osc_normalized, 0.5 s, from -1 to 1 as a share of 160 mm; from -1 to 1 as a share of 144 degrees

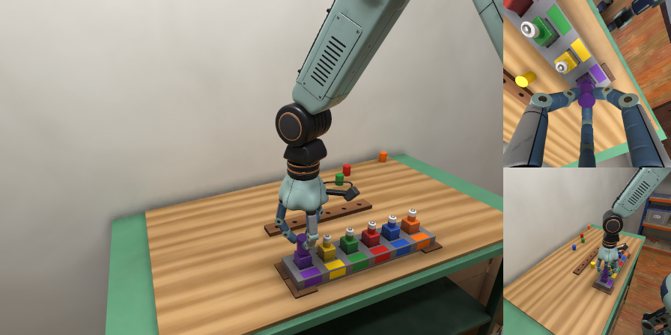R 368 147 961, 1 -1 -100, -41 91 -1, 20, tips 0 -19 146, 16 8 146, -15 9 146. Base. Camera -115 401 1376, 87 -27 -42, -33 -94 -6

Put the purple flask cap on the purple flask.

[0.003, 0.010, -0.007, 0.002, -0.002, -0.442, 0.93, 0.000, 0.000, 0.000, 0.000, 0.000, 0.000, 0.000, 0.000, 0.000, 0.000, 0.000, 0.000]
